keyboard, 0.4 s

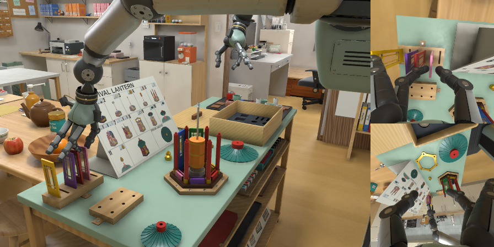R 171 183 1250, -32 87 -38, 75 -1 -66, 59, tips 0 -39 145, 23 102 130, 0 37 146, -23 102 129. L -302 369 835, -18 98 9, 50 2 87, 12, tips 0 16 145, 23 -101 131, 0 -14 147, -23 -101 131. Base. Camera 1310, 0 33 94, 100 -1 0

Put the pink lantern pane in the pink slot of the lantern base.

L> x8 thumb 0 -4 0 middle 0 5 0
